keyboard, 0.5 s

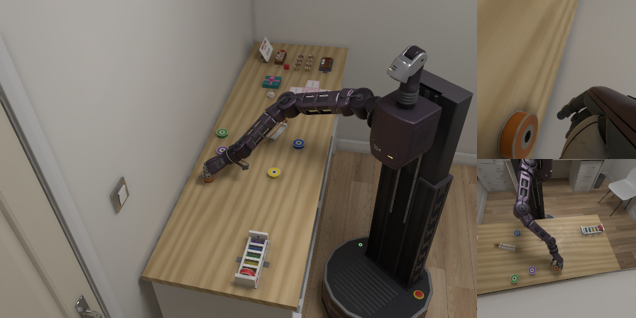R -223 1398 1494, -52 68 51, -70 -1 -71, 49, tips 12 -2 104, 12 82 106, 5 36 62, -8 34 55, -18 33 50. Base. Camera 2271, -4 67 74, 100 7 0

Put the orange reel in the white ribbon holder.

> d1 f25 s2
